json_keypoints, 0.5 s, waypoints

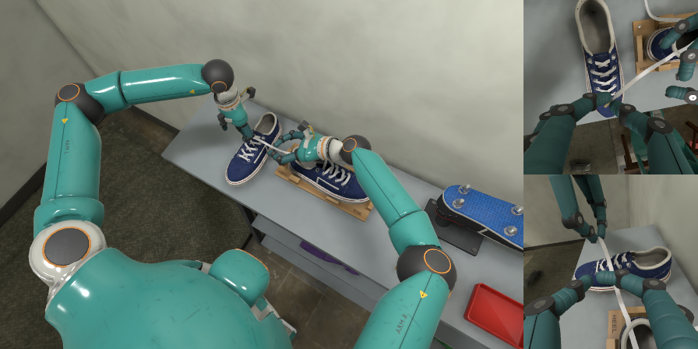R 506 141 924, -10 87 -48, 99 4 -14, 30, tips 0 -32 145, 12 -8 133, -12 37 146. L 475 238 941, 0 -10 -100, -21 -97 9, 29, tips 0 7 144, 12 -7 146, -12 -72 147. Base. Camera 144 -131 1693, 31 31 -90, 54 -84 -10
{"right": {"points": [518.3, 36.4, 981.8, 481.4, 140.0, 927.8, 530.4, 142.1, 921.1], "thumb": [0.0, -32.1, 145.4], "index": [11.5, -8.3, 133.1], "middle": [-11.5, 37.4, 146.5]}, "left": {"points": [474.3, 249.4, 1060.6, 469.6, 213.8, 943.5, 479.9, 261.9, 938.9], "thumb": [0.0, 6.9, 144.3], "index": [11.5, -7.0, 145.9], "middle": [-11.5, -72.3, 147.1]}, "base": [0.0, 0.0, 0.000]}

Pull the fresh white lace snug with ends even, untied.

{"right": {"points": [499.4, 45.8, 958.1, 492.0, 152.8, 899.0, 539.6, 141.4, 892.9], "thumb": [0.0, -32.3, 145.5], "index": [11.5, -8.1, 133.0], "middle": [-11.5, 38.0, 146.5]}, "left": {"points": [474.4, 249.3, 1060.6, 469.8, 214.1, 943.5, 480.0, 261.3, 938.9], "thumb": [0.0, 6.4, 144.5], "index": [11.5, -6.1, 145.6], "middle": [-11.5, -72.3, 147.2]}}
